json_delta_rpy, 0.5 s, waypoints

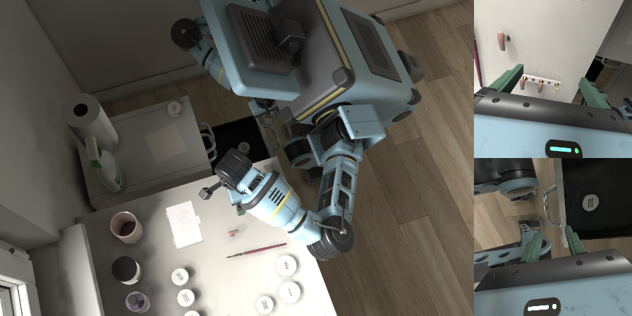R 261 -11 485, -10 9 -99, 99 8 -10, 46. L 491 315 801, 0 0 -100, 0 -100 0, 110. Camera 601 707 2152, -10 -34 -94, -95 31 -1

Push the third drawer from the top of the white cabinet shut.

{"right": {"position": {"x": -70.8, "y": 15.7, "z": -88.3}, "rotation": {"roll": -1.3, "pitch": 1.0, "yaw": -3.8}, "grip": 0.39}, "left": {"position": {"x": 0.0, "y": 0.0, "z": -0.1}}}
